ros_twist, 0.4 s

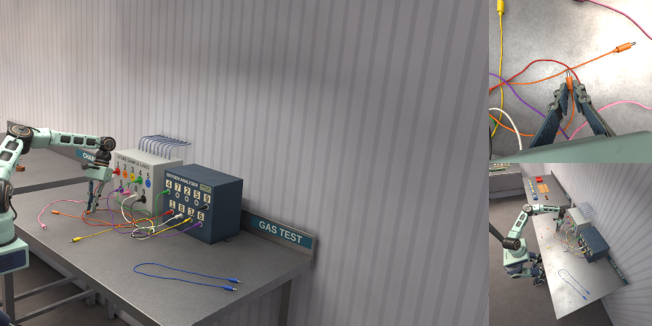R 494 188 37, -34 -12 -93, -36 93 1, 12. Base. Camera -485 -1447 741, 75 62 -24, 65 -76 8

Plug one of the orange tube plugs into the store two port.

twist: {linear: {x: 0.001, y: -0.004, z: 0.124}, angular: {x: 0.00, y: -0.02, z: 1.27}}
gripper: {position: 0.000}
cmd_vel: {linear: {x: 0.000, y: 0.000}, angular: {z: 0.000}}
